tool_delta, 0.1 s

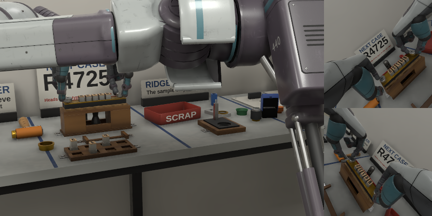R -139 317 1525, -3 100 0, -73 -2 68, 9, tips 22 36 153, 24 76 155, 9 56 79. L -308 306 1440, -1 100 7, 17 7 -98, 12, tips 22 -35 153, 23 -81 155, 8 -54 93. Base. Camera 1240, 0 24 97, 100 1 0

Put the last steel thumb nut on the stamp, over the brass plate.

R500499501499498525491t500504499i500497500m500500500 L500500500500500500501t500500500i500500500m500500500 B500500500
